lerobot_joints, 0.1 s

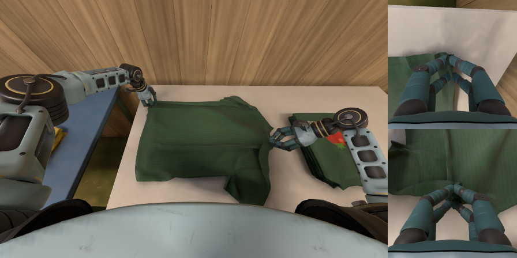R joints -16 51 21 106 -89 96 -167, 367 -348 74, 6 60 -80, 99 -13 -3, 0, tips 19 -2 131, 19 7 132, -19 7 133, -19 -8 133. L joints 90 29 -119 56 -73 53 23, 637 236 31, 21 -9 -97, 98 -1 21, 0, tips 19 0 129, 19 -12 133, -19 -7 132, -19 4 131. Torso joints 689. Base. Head 0 58. Camera 122 -1 574, 53 0 -85, 0 -100 0
{"right_j1.pos": -15.8, "right_j2.pos": 50.7, "right_j3.pos": 21.5, "right_j4.pos": 106.0, "right_j5.pos": -88.9, "right_j6.pos": 95.5, "right_j7.pos": -166.8, "right_grip.pos": 0, "right_thumb_x.pos": 18.7, "right_thumb_y.pos": -1.7, "right_thumb_z.pos": 131.1, "right_index_x.pos": 18.6, "right_index_y.pos": 7.1, "right_index_z.pos": 132.4, "right_middle_x.pos": -18.6, "right_middle_y.pos": 7.3, "right_middle_z.pos": 132.7, "right_ring_x.pos": -18.6, "right_ring_y.pos": -8.0, "right_ring_z.pos": 132.7, "left_j1.pos": 89.8, "left_j2.pos": 28.9, "left_j3.pos": -118.6, "left_j4.pos": 56.5, "left_j5.pos": -73.3, "left_j6.pos": 53.1, "left_j7.pos": 23.1, "left_grip.pos": 0, "left_thumb_x.pos": 19.2, "left_thumb_y.pos": -0.3, "left_thumb_z.pos": 129.4, "left_index_x.pos": 18.6, "left_index_y.pos": -12.2, "left_index_z.pos": 133.2, "left_middle_x.pos": -18.6, "left_middle_y.pos": -6.8, "left_middle_z.pos": 131.9, "left_ring_x.pos": -18.6, "left_ring_y.pos": 4.4, "left_ring_z.pos": 130.7, "t1.pos": 688.5, "forward.pos": 0.0, "left.pos": 0.0, "turn_left.pos": 0.0, "pan.pos": 0.1, "tilt.pos": 58.0}

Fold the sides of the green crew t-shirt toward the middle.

{"right_j1.pos": -18.5, "right_j2.pos": 49.3, "right_j3.pos": 23.3, "right_j4.pos": 106.8, "right_j5.pos": -90.8, "right_j6.pos": 93.5, "right_j7.pos": -163.0, "right_grip.pos": 0, "right_thumb_x.pos": 18.7, "right_thumb_y.pos": 28.3, "right_thumb_z.pos": 108.9, "right_index_x.pos": 18.6, "right_index_y.pos": -36.4, "right_index_z.pos": 94.7, "right_middle_x.pos": -18.6, "right_middle_y.pos": -37.5, "right_middle_z.pos": 93.7, "right_ring_x.pos": -18.6, "right_ring_y.pos": 37.5, "right_ring_z.pos": 93.8, "left_j1.pos": 89.8, "left_j2.pos": 29.0, "left_j3.pos": -118.6, "left_j4.pos": 56.6, "left_j5.pos": -73.4, "left_j6.pos": 53.0, "left_j7.pos": 23.1, "left_grip.pos": 0, "left_thumb_x.pos": 18.5, "left_thumb_y.pos": -26.9, "left_thumb_z.pos": 110.0, "left_index_x.pos": 18.6, "left_index_y.pos": 35.1, "left_index_z.pos": 95.1, "left_middle_x.pos": -18.6, "left_middle_y.pos": 35.8, "left_middle_z.pos": 95.6, "left_ring_x.pos": -18.6, "left_ring_y.pos": -35.4, "left_ring_z.pos": 95.6, "t1.pos": 688.5, "forward.pos": 0.0, "left.pos": 0.0, "turn_left.pos": 0.0, "pan.pos": 0.0, "tilt.pos": 57.9}
